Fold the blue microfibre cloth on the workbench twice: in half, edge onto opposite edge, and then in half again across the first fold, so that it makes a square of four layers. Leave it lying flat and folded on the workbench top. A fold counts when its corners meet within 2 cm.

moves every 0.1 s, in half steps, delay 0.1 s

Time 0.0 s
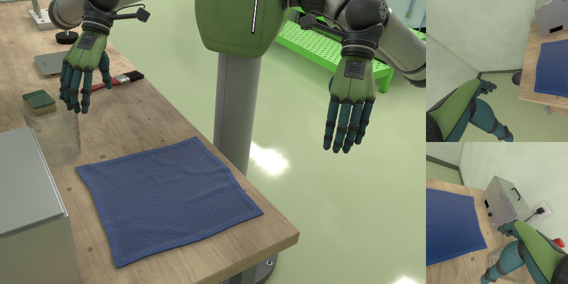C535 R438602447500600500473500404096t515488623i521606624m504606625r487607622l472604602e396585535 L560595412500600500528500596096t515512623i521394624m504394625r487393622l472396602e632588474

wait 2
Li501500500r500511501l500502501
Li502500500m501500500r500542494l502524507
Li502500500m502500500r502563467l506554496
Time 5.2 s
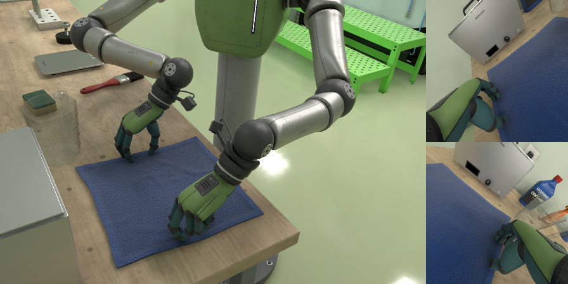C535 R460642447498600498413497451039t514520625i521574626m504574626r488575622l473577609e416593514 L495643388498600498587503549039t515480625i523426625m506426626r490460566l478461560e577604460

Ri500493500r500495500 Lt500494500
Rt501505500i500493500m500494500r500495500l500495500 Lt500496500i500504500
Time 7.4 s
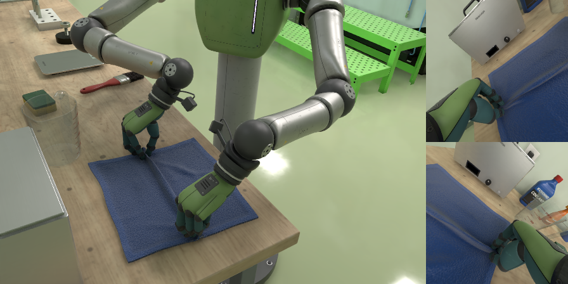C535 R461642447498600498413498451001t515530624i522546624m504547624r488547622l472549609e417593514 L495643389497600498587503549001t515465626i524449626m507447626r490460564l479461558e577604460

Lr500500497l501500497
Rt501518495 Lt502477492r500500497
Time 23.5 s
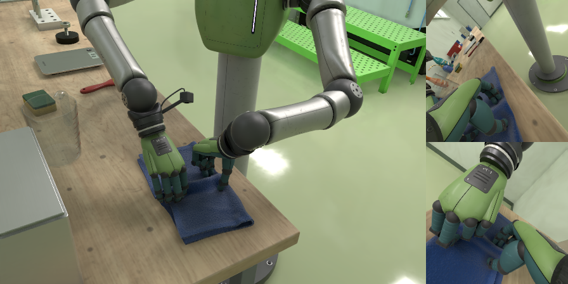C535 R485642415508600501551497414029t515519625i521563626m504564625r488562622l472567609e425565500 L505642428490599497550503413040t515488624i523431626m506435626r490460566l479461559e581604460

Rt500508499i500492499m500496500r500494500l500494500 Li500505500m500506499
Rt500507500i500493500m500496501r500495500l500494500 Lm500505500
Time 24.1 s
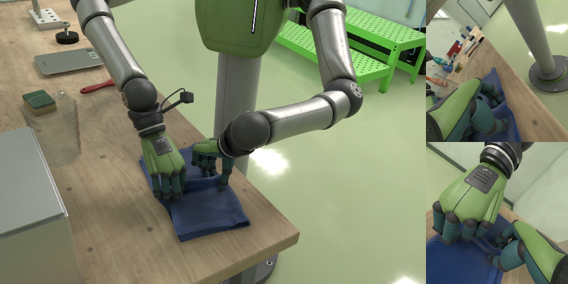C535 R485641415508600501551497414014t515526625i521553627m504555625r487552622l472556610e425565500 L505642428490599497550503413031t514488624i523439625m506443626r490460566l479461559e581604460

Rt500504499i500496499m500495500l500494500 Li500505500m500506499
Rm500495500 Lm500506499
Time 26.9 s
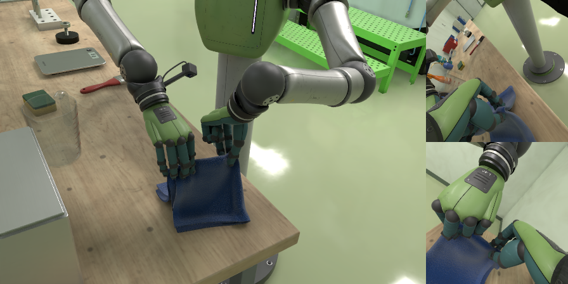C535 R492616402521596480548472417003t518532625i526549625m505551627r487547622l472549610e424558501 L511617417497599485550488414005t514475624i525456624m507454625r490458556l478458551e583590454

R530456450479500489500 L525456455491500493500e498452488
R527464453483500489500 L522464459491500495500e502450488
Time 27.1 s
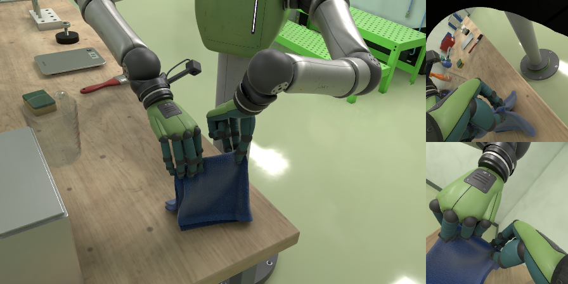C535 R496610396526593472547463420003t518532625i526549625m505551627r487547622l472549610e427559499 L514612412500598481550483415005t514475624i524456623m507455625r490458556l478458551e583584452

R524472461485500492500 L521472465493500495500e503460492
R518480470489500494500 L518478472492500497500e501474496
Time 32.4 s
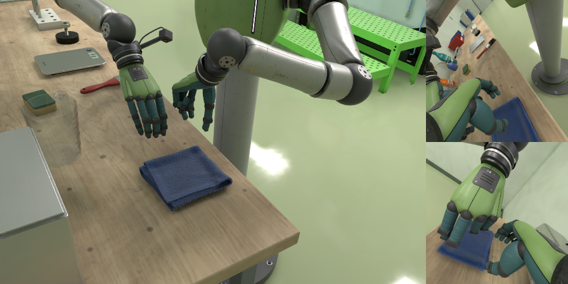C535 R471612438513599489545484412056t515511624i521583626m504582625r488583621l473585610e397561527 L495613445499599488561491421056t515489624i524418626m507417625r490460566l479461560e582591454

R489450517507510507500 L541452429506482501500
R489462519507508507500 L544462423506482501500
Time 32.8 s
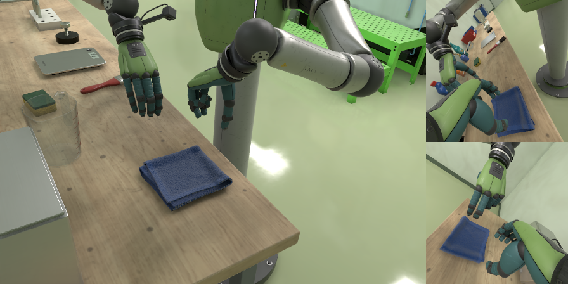C535 R469602442507600493539491408056t515511624i521583626m504582625r488583621l473585610e396553529 L504603429499600494571496430056t515489624i524418626m507417625r490460566l479461560e586585452

R489488519507508507500 L546488422504484501500
R491496517507508507500 L543494427504484501500e507476495
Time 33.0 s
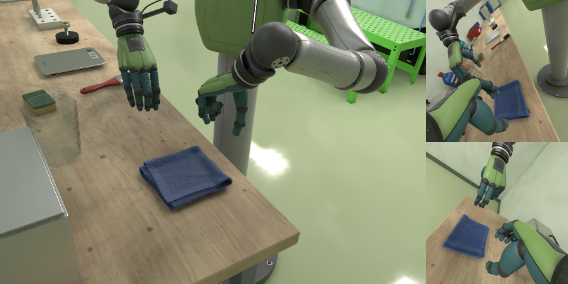C535 R467600444505600495536494407056t515511624i521583626m504582625r488583621l473585610e396551530 L509601421500600496576497435056t515489624i524418626m507417625r490460566l479461560e587582452

R491500517505508505500 L540502433504484501500e503478496
R492502513505506505500 L528504449504488501500e498486498
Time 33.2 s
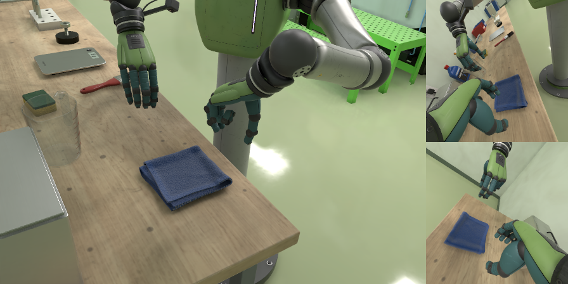C535 R467599446502600497534496406056t515511624i521583626m504582625r488583621l473585610e396550530 L513601415500600498579499438056t515489624i524418626m507417625r490460566l479461560e587580451

R495504509 L522504463502490500500
R499504504502502502500 L511502481
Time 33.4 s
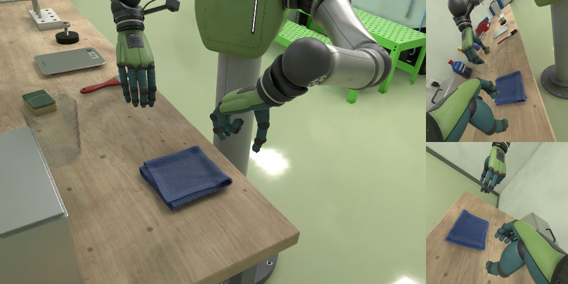C535 R465600448500600499531499405056t515511624i521583626m504582625r488583621l473585610e396549531 L517601408499600500582500443056t515489624i524418626m507417625r490460566l479461560e587578451

L503502494500498498500
R500500500
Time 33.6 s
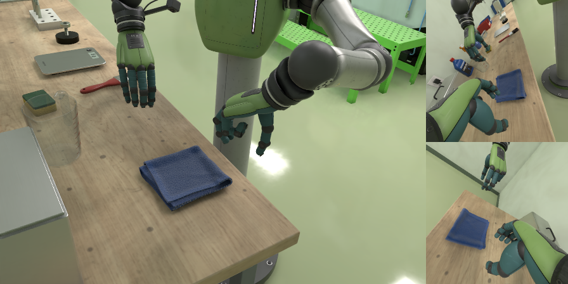C535 R465600448500600500530500405056t515511624i521583626m504582625r488583621l473585610e396549531 L518602406500600500583500444056t515489624i524418626m507417625r490460566l479461560e587578451

L500500500500500500500
hold
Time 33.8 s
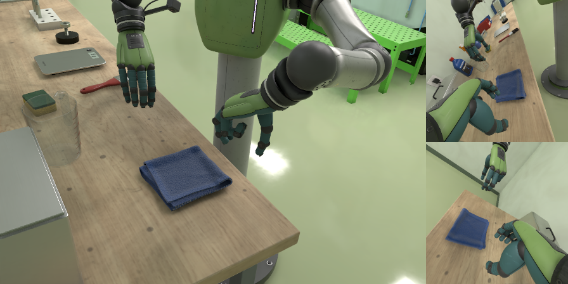C535 R465600448500600500530500405056t515511624i521583626m504582625r488583621l473585610e396549531 L518602406500600500583500444056t515489624i524418626m507417625r490460566l479461560e587578451

hold
hold
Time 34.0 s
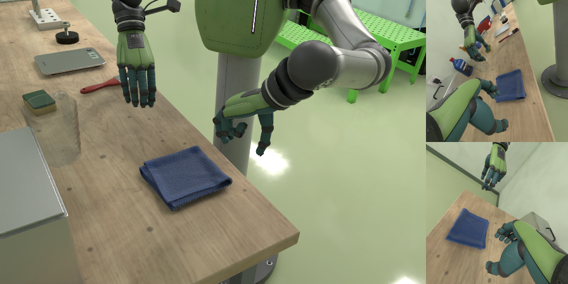C535 R465600448500600500530500405056t515511624i521583626m504582625r488583621l473585610e396549531 L518602406500600500583500444056t515489624i524418626m507417625r490460566l479461560e587578451

hold
hold
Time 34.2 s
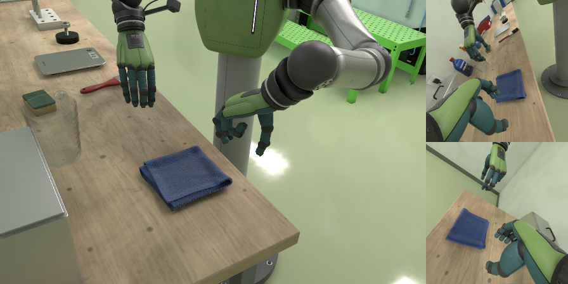C535 R465600448500600500530500405056t515511624i521583626m504582625r488583621l473585610e396549531 L518602406500600500583500444056t515489624i524418626m507417625r490460566l479461560e587578451

hold
hold
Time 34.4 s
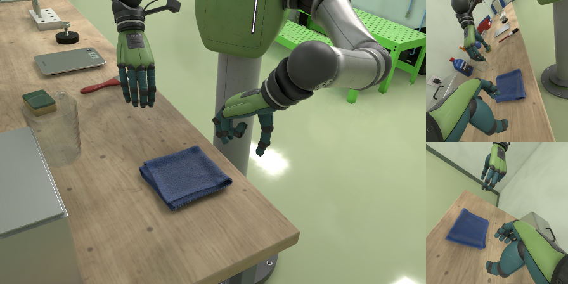C535 R465600448500600500530500405056t515511624i521583626m504582625r488583621l473585610e396549531 L518602406500600500583500444056t515489624i524418626m507417625r490460566l479461560e587578451

hold
hold
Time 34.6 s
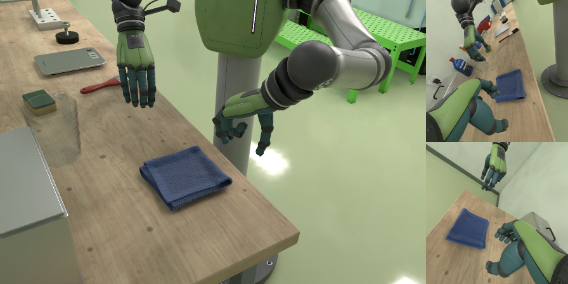C535 R465600448500600500530500405056t515511624i521583626m504582625r488583621l473585610e396549531 L518602406500600500583500444056t515489624i524418626m507417625r490460566l479461560e587578451

done
